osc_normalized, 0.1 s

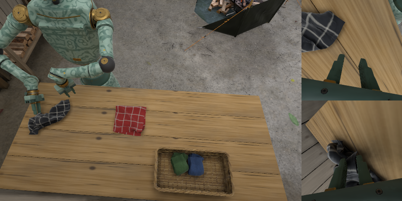R 544 -213 817, 81 17 -57, -59 22 -78, 21. L 431 24 904, 0 -1 -100, -70 71 -1, 31. Base. Camera 990 580 1900, -48 -2 -88, -6 100 1

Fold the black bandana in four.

[0.003, -0.001, -0.005, 0.000, 0.000, 0.000, 0.75, 0.000, 0.000, 0.000, 0.000, 0.000, 0.000, 0.44, 0.000, 0.000, 0.000]
